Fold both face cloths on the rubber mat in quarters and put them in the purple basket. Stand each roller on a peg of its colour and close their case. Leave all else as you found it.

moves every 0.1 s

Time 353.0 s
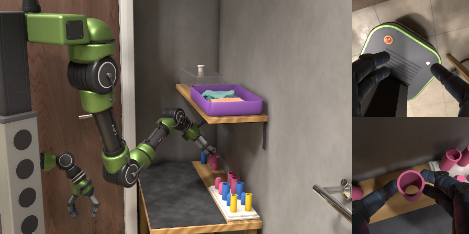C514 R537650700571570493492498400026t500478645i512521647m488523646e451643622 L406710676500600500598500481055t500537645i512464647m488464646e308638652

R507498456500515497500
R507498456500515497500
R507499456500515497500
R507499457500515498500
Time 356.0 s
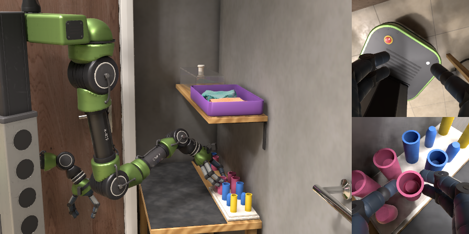C514 R544667662561569462449498414026t500477645i512520646m488522646e443647607 L406710676500600500598500481055t500537645i512464647m488464646e308638652

R499500499
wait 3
Rt500504499i500497499m500497499
Rt500501500i500499500m500499500
Rt500499500i500501500m500502500
Rt500497500i500503500m500503500
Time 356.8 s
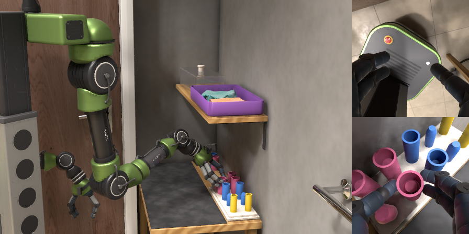C514 R544667662561569462449498414030t500476645i512522646m488524647e443647607 L406710676500600500598500481055t500537645i512464647m488464646e308638652

Rt500496500i500504500m500504500
hold
Ri500503500
Rt500499500i500503500
Rt500499500
hold
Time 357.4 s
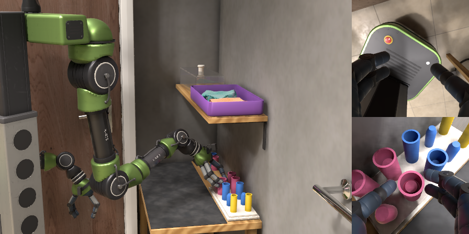C514 R544667662561569462449498414038t500472645i512527646m488527647e443647607 L406710676500600500598500481055t500537645i512464647m488464646e308638652

hold
R500498499
R500496499
R500491499
R499487500
